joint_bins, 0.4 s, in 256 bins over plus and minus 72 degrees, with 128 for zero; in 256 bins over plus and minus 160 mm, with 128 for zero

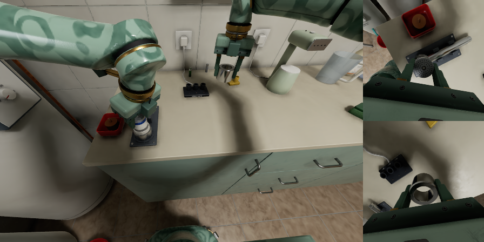R joints 129 24 -113 64 -100 111 -162, 624 -204 130, 0 0 -100, -32 -95 0, 57. L joints 129 22 -102 116 -120 116 -77, 449 106 88, 21 27 -94, 79 -62 0, 43. Torso joints 227. Base. Head -4 49. Camera 194 -6 358, 66 -5 -75, -7 -100 0

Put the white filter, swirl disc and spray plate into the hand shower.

128 128 128 128 128 128 128 111 125 128 127 129 126 126 131 85 128 128 128 128 128 128
